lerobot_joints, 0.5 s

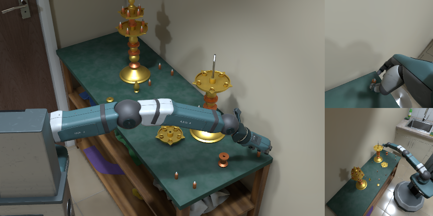R joints 84 73 38 26 39, 178 -824 45, 40 -18 -90, -42 -91 0, 19, tips 15 24 124, 15 71 125, 7 44 74. Torso joints 485. Base. Camera -988 -404 1253, 76 -3 -65, -4 -100 0
{"j1.pos": 84.1, "j2.pos": 72.7, "j3.pos": 37.6, "j4.pos": 25.6, "j5.pos": 39.3, "grip.pos": 20, "thumb_x.pos": 15.3, "thumb_y.pos": 23.7, "thumb_z.pos": 124.3, "index_x.pos": 14.9, "index_y.pos": 71.3, "index_z.pos": 125.0, "middle_x.pos": 6.6, "middle_y.pos": 43.6, "middle_z.pos": 74.1, "t1.pos": 485.1, "forward.pos": 0.0, "left.pos": 0.0, "turn_left.pos": 0.0}

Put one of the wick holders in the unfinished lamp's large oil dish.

{"j1.pos": 84.0, "j2.pos": 77.1, "j3.pos": 32.6, "j4.pos": 26.0, "j5.pos": 39.5, "grip.pos": 6, "thumb_x.pos": 15.8, "thumb_y.pos": 29.4, "thumb_z.pos": 123.2, "index_x.pos": 15.9, "index_y.pos": 64.1, "index_z.pos": 123.9, "middle_x.pos": 6.6, "middle_y.pos": 43.7, "middle_z.pos": 73.1, "t1.pos": 485.2, "forward.pos": 0.0, "left.pos": 0.0, "turn_left.pos": 0.0}
